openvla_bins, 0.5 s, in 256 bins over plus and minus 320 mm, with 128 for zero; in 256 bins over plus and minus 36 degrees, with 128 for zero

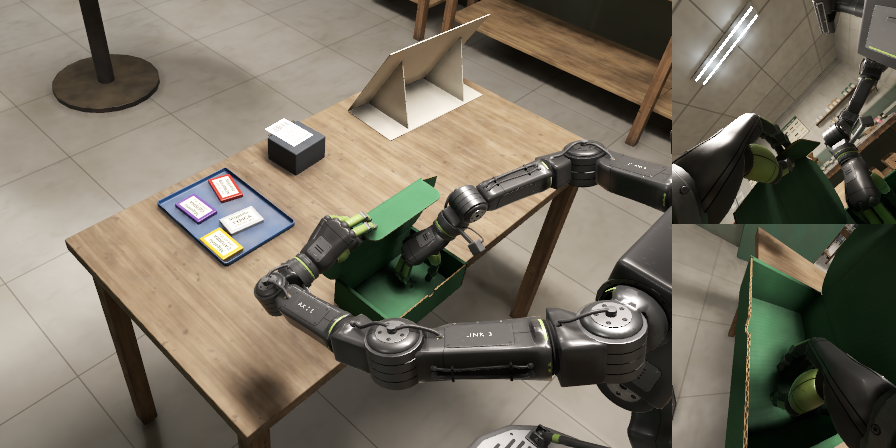R 191 126 1482, 4 71 70, -97 19 -14, 30, tips 15 25 125, 24 69 125, 6 70 125, -10 40 67, -21 39 60. L 59 15 1282, 63 -25 73, -37 73 57, 10, tips 16 -38 124, 23 -63 126, 6 -61 125, -10 -42 56, -22 -42 51. Base. Camera 1921, 5 -72 -69

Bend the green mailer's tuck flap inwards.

128 128 128 128 128 128 79 128 128 128 128 128 128 128 128 128 128 128 128 128 128 128 117 128 117 45 183 67 83 128 130 128 128 127 128 128 127 128 128 129 131 128 129 131 128 128 128
